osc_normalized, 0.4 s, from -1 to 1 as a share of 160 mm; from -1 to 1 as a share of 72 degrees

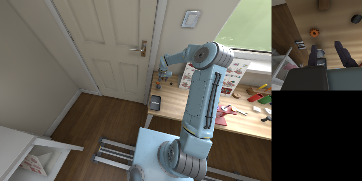R 605 119 73, 0 -1 -100, 7 -100 1, 44. Base. Camera 12 202 660, 58 14 -80, 23 -97 0

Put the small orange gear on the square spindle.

[0.078, 0.156, -0.165, 0.006, 0.000, 0.044, -0.23, 0.000, 0.000, 0.000]
